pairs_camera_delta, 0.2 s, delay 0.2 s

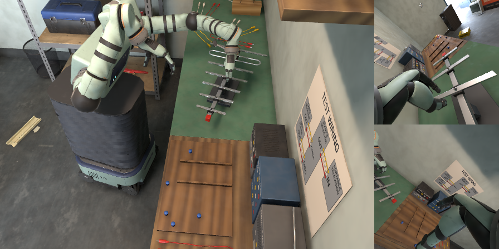R -95 -193 1066, 0 65 76, 95 23 -20, 81, tips 13 -10 103, 18 89 104, 3 90 105. L 190 -221 1490, 1 66 75, 2 -75 66, 8, tips 12 -24 105, 13 -54 105, 5 -37 63. Base. Camera 1134, -1 -65 -76

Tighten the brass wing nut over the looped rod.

R: position x=+0 y=+0 z=+0 rotation rx=-0.1 ry=+0.0 rz=+0.0 thumb thumb_x=+0 thumb_y=+0 thumb_z=+0 index index_x=+0 index_y=+0 index_z=+0 | L: position x=+6 y=-17 z=+15 rotation rx=-0.1 ry=-10.9 rz=-12.5 thumb thumb_x=+0 thumb_y=+0 thumb_z=-1 index index_x=+0 index_y=+0 index_z=+0 middle middle_x=+0 middle_y=+0 middle_z=+0 | base forward=+0 left=+0 turn_left=+0.0
